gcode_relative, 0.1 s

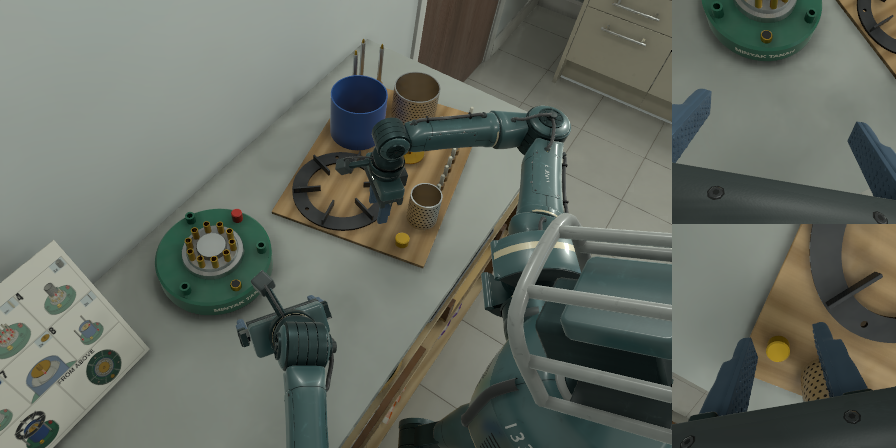R 293 -473 131, 4 1 -100, 32 -95 0, 46. L 462 -142 261, 27 -59 -76, -91 -42 1, 110. Base. Camera 358 297 1127, 2 -59 -81, -100 -6 2

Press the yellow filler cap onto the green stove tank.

T1 G91 G1 X-16.6 Y0.0 Z-3.0 A0.1 B0.6 C2.6 S45.6
